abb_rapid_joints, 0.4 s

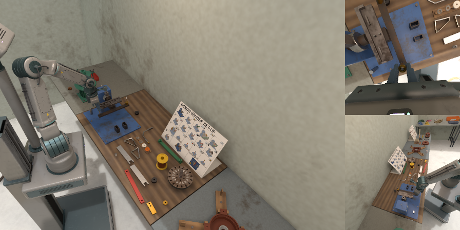R joints -111 24 -60 125 22 38 33, 294 338 1010, 17 2 -98, 8 -100 0, 19. Torso joints 558. Base. Camera 311 -853 2033, 30 67 -68, 94 -33 9
MoveAbsJ [-110.7,24.0,-60.3,125.0,22.0,37.5,32.5], vmax, fine, tool0;
g_MoveTo 19.5;
Set_torso [557.8];
Set_base [0.0,0.0,0.0];

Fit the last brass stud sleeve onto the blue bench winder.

MoveAbsJ [-104.5,27.5,-53.2,126.9,27.5,31.8,28.5], vmax, fine, tool0;
g_MoveTo 0.1;
